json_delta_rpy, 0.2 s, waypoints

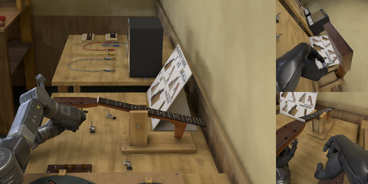R 469 -118 167, 5 54 -84, 99 -10 0, 22, tips 16 20 107, 17 70 108, 6 43 74, -10 40 66, -22 39 59. L 529 21 129, 93 -28 23, -29 -96 0, 4, tips 16 -33 124, 16 -61 126, 7 -45 62, -10 -42 56, -22 -42 51. Base. Camera 295 -1468 865, 28 88 -39, 96 -30 2

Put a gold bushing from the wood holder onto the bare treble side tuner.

{"right": {"position": {"x": -8.2, "y": -7.6, "z": -21.0}, "rotation": {"roll": -5.3, "pitch": 0.4, "yaw": 17.5}, "grip": 0.12, "thumb": {"thumb_x": 1.0, "thumb_y": 9.0, "thumb_z": 0.0}, "index": {"index_x": 0.0, "index_y": -5.0, "index_z": 0.0}, "middle": {"middle_x": 0.0, "middle_y": 0.0, "middle_z": 0.1}, "ring": {"ring_x": -0.1, "ring_y": -0.1, "ring_z": -0.2}, "little": {"little_x": 0.2, "little_y": 0.0, "little_z": 0.1}}, "left": {"position": {"x": 7.1, "y": 18.5, "z": 3.7}, "rotation": {"roll": 0.2, "pitch": 0.5, "yaw": 5.0}, "grip": 0.00, "thumb": {"thumb_x": 1.4, "thumb_y": -15.7, "thumb_z": -5.7}, "index": {"index_x": 2.6, "index_y": 18.7, "index_z": -7.0}, "middle": {"middle_x": 0.0, "middle_y": 0.0, "middle_z": -0.1}, "ring": {"ring_x": -0.1, "ring_y": -0.2, "ring_z": -0.3}, "little": {"little_x": 0.4, "little_y": 0.0, "little_z": 0.1}}, "base": {"forward": 0.0, "left": -0.1, "turn_left": 0.0}}
